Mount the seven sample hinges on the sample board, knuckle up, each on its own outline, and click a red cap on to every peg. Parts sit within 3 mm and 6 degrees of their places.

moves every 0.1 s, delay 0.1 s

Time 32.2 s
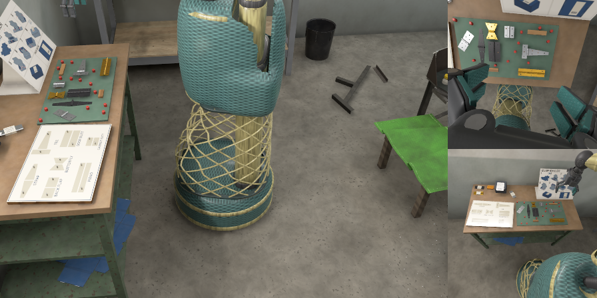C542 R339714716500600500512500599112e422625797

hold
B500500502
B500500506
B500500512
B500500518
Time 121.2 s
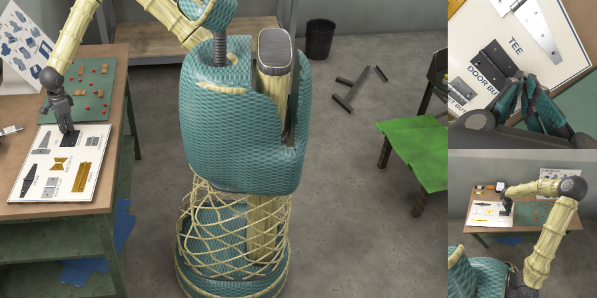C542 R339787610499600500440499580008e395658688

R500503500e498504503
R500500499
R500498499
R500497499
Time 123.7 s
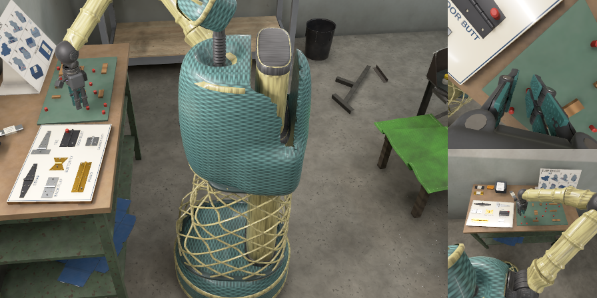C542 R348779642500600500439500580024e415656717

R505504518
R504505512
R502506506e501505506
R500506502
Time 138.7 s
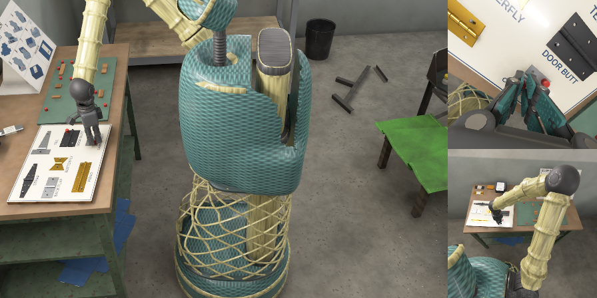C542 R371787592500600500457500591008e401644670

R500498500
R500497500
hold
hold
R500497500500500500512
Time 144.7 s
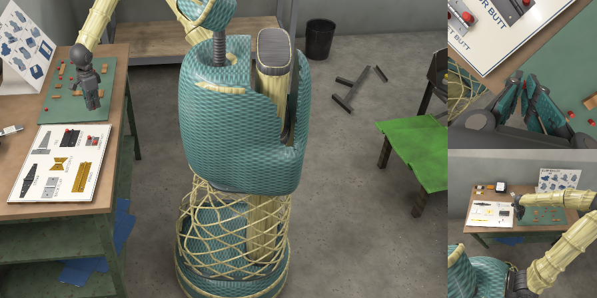C542 R361778633500600501439499579008e417650711

R486500450499487500500e471506467
R487500455499488500500e475506470
R488501459499490500500e477507473
R489501464499491501500e480507476
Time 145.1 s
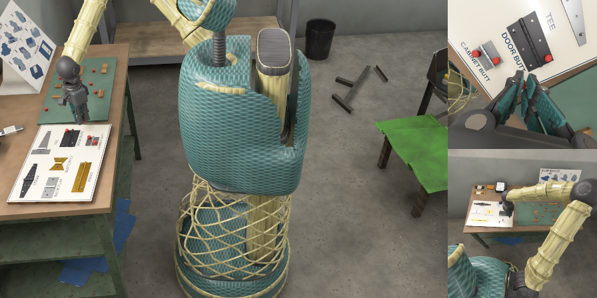C542 R355778611501600501425500566008e404652696

R491501468499492501500e484506478
R492502472499493500500e486507480
R493503476499494500500e488507482
R495506481500496500500e489506486
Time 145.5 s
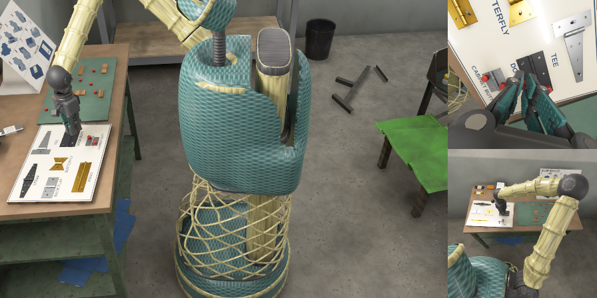C542 R351779597500600500417500556008e396655685

R496507487500498501500
R498508494
R500507499
hold
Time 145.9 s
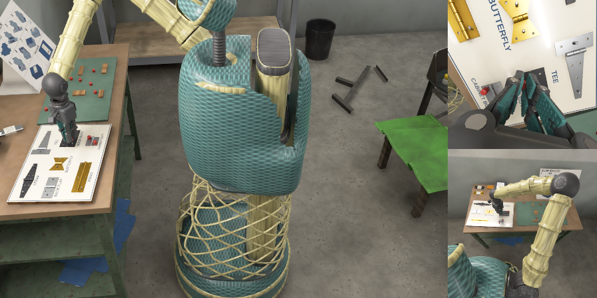C542 R349782591500600500415500553008e392657680

R500501500
hold
hold
R500502500
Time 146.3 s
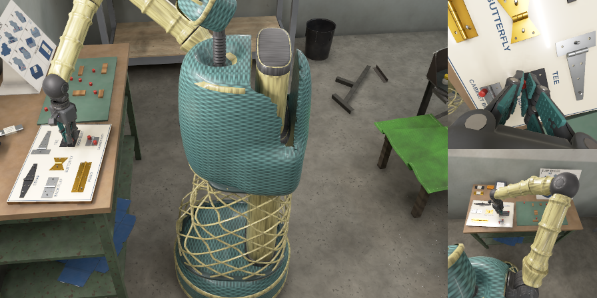C542 R349783591500600500415500553008e392657679

R501505500
R500507500
R500506499
R500504499
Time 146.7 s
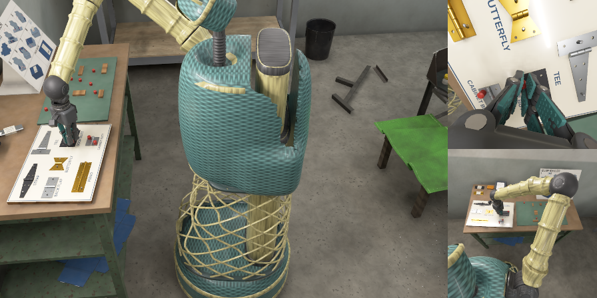C542 R349785591500600500415500553008e391658679

hold
hold
hold
R500504500
R500509500
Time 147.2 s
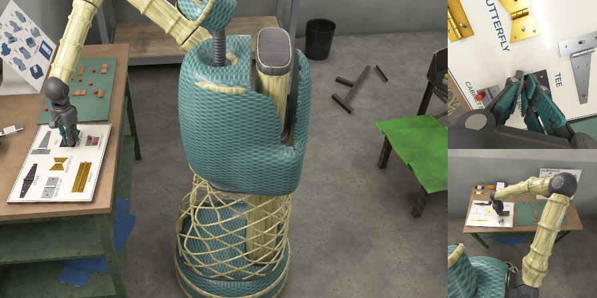C542 R349786591500600500415500553008e391658678

R500511500
R500512500
R500514500
R500513500
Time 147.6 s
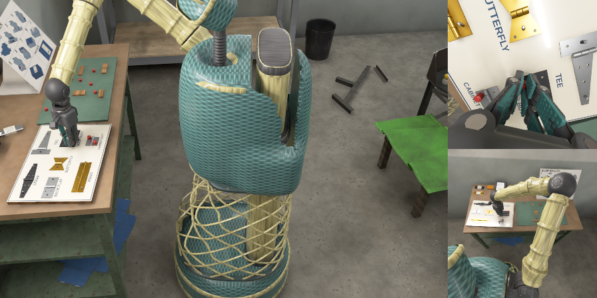C542 R349787591499600500415499553008e390658677

R500509500e496507503
R500503500e498505504
R500500500e500502503
R500498500e501499501
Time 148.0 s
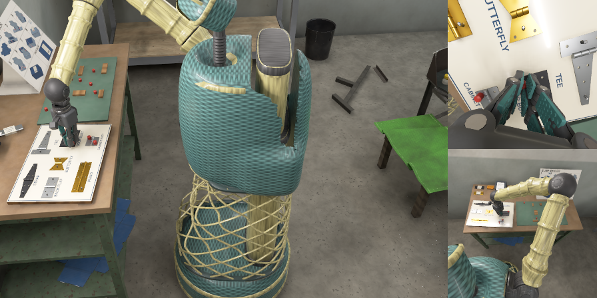C542 R349787591500600500415499553008e390659678

R500497500e501498500
Re501498500
hold
hold
R500496500500500500512
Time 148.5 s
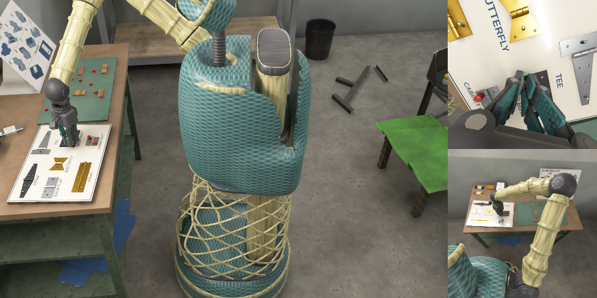C542 R349787591500600500415500553008e390659679

hold
hold
hold
hold
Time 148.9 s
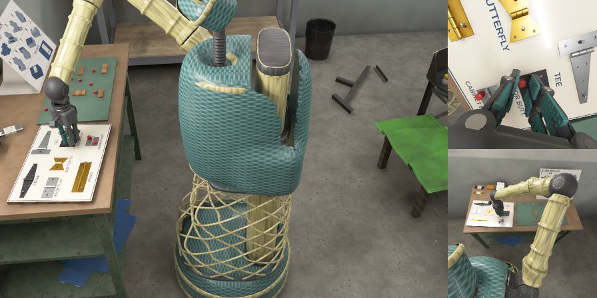C542 R349786591500600500415500553020e391659679

hold
hold
R500492500500500500504
R498484503
R489482515
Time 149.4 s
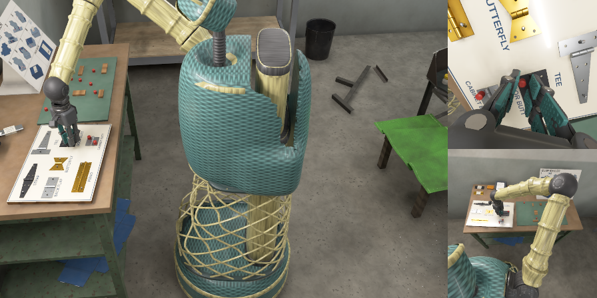C542 R349785591500600500415500553021e391658679

R479486529
R470493540e505510533
R467498546e503515535
R465500548e503515532
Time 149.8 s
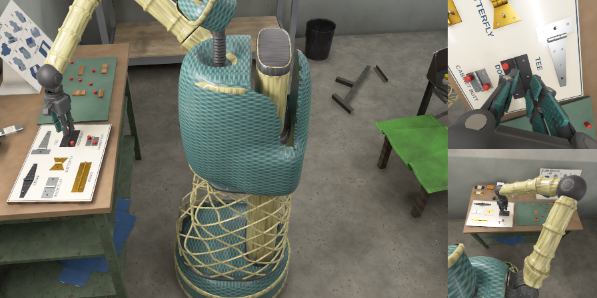C542 R340779602500600500415500553024e394659689

R465499547e504514528
R468500544e503514524
R470501541e502513520
R472500538e502511517
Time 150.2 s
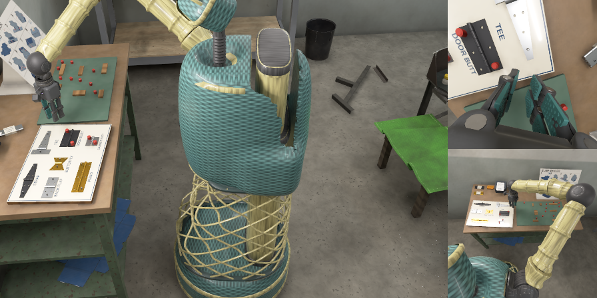C542 R325779623500600500415500553024e396666702

R475499534e502510514
R478499530e501509511
R480500527e500508509
R482501523e499508507
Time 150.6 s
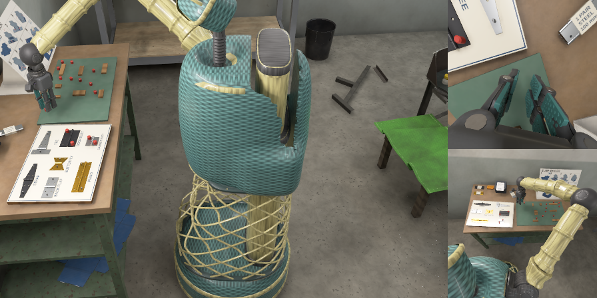C542 R314779638500600500415500553024e396671709

R485502519
R489503515
R492505511
R495506506
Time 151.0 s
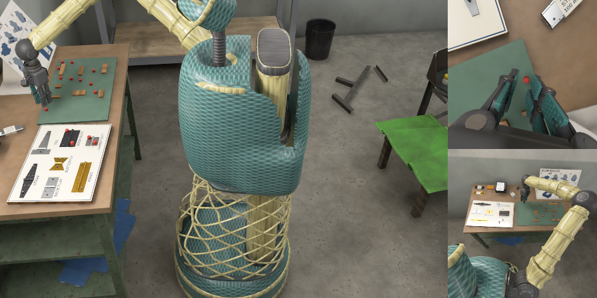C542 R307780647500600500415500553024e396674712

R499506502
R500503499
hold
hold
